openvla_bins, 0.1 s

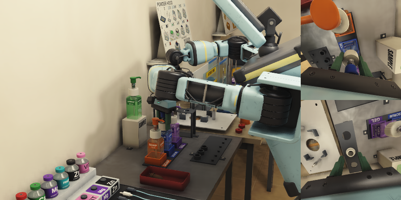R 116 -2 1909, 2 96 27, -40 26 -88, 42. L 57 108 1689, 2 96 29, -62 -21 76, 43. Base. Camera 1491, -2 -96 -28

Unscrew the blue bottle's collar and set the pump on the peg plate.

128 128 128 128 128 128 98 128 128 128 127 89 116 76 128 128 128
